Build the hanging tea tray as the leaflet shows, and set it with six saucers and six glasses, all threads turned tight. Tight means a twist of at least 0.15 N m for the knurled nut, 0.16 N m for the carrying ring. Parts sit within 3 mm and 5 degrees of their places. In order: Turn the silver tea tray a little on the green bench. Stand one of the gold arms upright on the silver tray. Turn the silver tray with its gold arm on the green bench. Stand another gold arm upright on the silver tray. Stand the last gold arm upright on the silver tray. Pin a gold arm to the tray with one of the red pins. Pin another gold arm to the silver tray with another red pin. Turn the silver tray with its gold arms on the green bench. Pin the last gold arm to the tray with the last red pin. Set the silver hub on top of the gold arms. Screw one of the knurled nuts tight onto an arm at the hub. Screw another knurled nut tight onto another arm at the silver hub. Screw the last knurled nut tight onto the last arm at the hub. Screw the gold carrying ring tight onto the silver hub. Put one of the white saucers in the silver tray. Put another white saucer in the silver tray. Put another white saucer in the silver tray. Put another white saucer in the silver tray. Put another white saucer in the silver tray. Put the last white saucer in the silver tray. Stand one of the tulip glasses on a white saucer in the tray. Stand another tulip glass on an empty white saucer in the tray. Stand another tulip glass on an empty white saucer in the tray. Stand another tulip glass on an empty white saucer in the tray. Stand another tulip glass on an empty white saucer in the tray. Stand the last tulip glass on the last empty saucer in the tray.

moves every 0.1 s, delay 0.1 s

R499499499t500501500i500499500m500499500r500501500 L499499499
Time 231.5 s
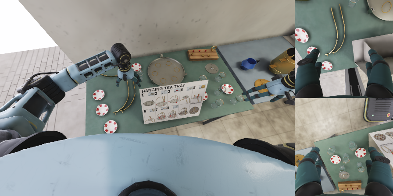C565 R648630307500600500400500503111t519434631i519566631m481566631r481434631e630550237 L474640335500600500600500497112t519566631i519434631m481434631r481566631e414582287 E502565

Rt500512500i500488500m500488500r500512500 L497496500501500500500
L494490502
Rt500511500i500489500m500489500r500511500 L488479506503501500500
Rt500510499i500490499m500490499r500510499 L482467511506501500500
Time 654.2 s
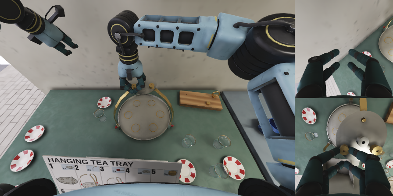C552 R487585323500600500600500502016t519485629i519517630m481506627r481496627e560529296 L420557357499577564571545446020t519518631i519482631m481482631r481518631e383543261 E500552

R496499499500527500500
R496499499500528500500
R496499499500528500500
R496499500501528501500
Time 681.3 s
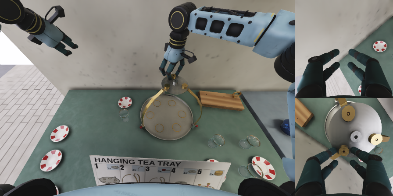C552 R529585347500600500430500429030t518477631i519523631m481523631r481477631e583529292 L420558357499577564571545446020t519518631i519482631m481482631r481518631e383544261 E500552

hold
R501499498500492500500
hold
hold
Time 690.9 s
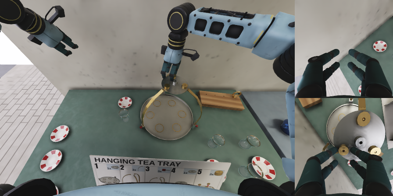C552 R528585346500600500456500410029t519477631i519523631m481523631r481477631e584529292 L420558357499577564571545446020t519518631i519482631m481482631r481518631e383544261 E500552

hold
Rt500505500i500495500m500495500r500505500
hold
Rt500505500m500495500r500505500
Rt500502500i500495500m500495500r500505500
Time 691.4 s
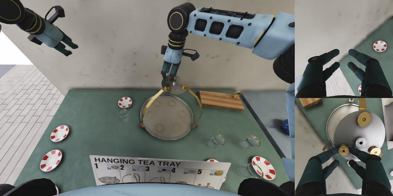C552 R528585346500600500456500410023t519481631i519520631m481520631r481480631e584529292 L420558357499577564571545446020t519518631i519482631m481482631r481518631e383544261 E500552

Rt500506498i500493498m500493498r500507498
Rt500515494i500479491m500480491r500520491
Rt500522489i500469483m500471483r500529483
Rt500519491i500473486m500478488r500521488
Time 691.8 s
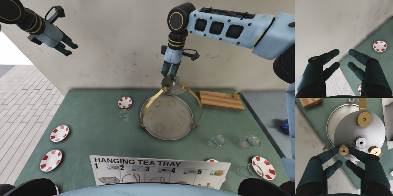C552 R528585346500600500456501410018t519483631i519517631m481512629r481488629e584529292 L420558357499577564571545446020t519518631i519482631m481482631r481518631e383544261 E500552

R501499499500507500500t500518492i500474487m500486493r500514493
R502499500500518500500t500517493i500475488m500488494r500512494
R504499502500536500500t500517494i500476489m500488495r500512495
R506499504500553500500t500516494m500489495r500511495e496496500
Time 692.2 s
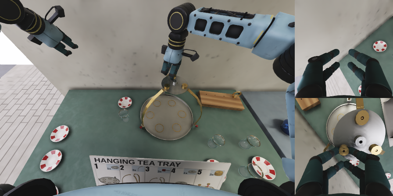C552 R528585346500600500447500415017t519484630i519517630m481506626r481495626e583529292 L420558357499577564571545446020t519518631i519482631m481482631r481518631e383544261 E500552

R509499505500567500500t500515494i500478490m500490495r500510495e497494498
R511499504500574500500t500514495i500480492m500492496r500508496e498492497
R512499502500576500500t500513496i500482493m500493497r500507497e501493496
R513499499500577500500t500512496i500483494m500495498r500505498e502492496
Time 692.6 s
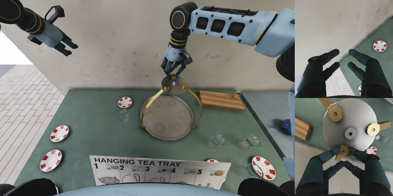C552 R531585348500600500404500472017t519483631i519517631m481506627r481494627e583528291 L420557357499577564571545446020t519518631i519482631m481482631r481518631e383544261 E500552

R513499496500577500500i500484494e504491495
R512499494500577500500t500510496i500485494m500497498r500503498e504490494
R510499493500571500500t500509497i500487495m500499499r500501499e505492494
R508499493500559500500t500508498i500488496m500500499r500500499e503492495
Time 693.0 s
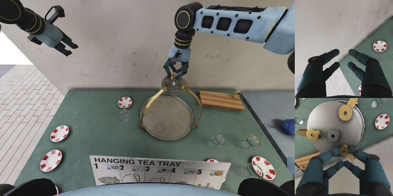C552 R534585348500600500411500545017t518483631i519517631m481506627r481494627e585524290 L420557357499577564571545446020t519518631i519482631m481482631r481518631e383544261 E500552

R506499494500542500500i500489496m500500501r500499500
R504499496500524500500
R502500497
Rt500507498i500490497m500501500
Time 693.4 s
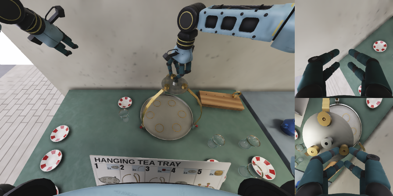C552 R536585346500600500449500586018t518483631i519518631m481507628r481492627e586522288 L420558357499577564571545446020t519518631i519482631m481482631r481518631e383544261 E500552

Rt500506498i500491497m500502500r500498501
Rt500505499i500492498m500503501r500497502
R501500499500498500500t500503499i500495499
R500500501500488500500t500501500i500498500m500499500r500501500
R498500502500475500500t500499500i500501500m500499500r500501499
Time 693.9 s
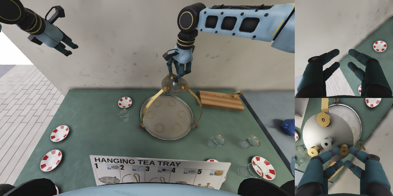C552 R536585346500600500449500586019t518483632i519519631m481510629r481490629e586522288 L420558357499577564571545446020t519518631i519482631m481482631r481518631e383544261 E500552

R496500504500455500500t500497500i500503500m500502500r500499499e494508506
R493500505500440500500t500495500i500505500m500505500r500496500e493509507
R491500505500429500500t500494499i500506499m500511501r500490501e491510508
R489500503501425500500t500494499i500504499m500511501r500489502e493511508
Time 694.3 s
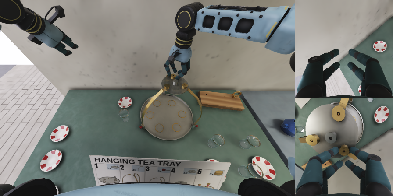C552 R535585347500600500420501559024t518481632i519521632m481511629r481490628e585524289 L420557357499577564571545446020t519518631i519482631m481482631r481518631e383544261 E500552

R489500500501423500500t500497499i500500499m500509501r500491502e494509506
R489499497501423500500t501500500i500498500m500505501r500494502e495509506
R490499495500423500500t500501500m500503501r500496501e497510505
R491499493500425500500e498508504
